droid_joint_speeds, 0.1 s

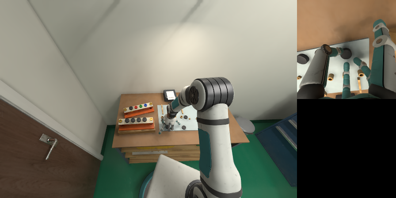R joints -29 43 113 1 24 -20, 470 227 889, 0 0 -100, 67 75 0, 37, tips 0 -27 146, 97 -32 141, 17 22 147, -14 19 145, -97 -32 141. Torso joints 796. Base. Camera 14 218 1738, 60 25 -76, 39 -92 0

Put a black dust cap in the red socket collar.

[0.00, 0.00, 0.00, 0.00, 0.00, 0.00, 0.69, 0.000, 0.000, 0.000, 0.030, -0.012, -0.024, 0.000, 0.000, 0.000, 0.000, 0.000, 0.000, -0.021, -0.008, -0.021, 0.000, 0.000, 0.000, 0.00]
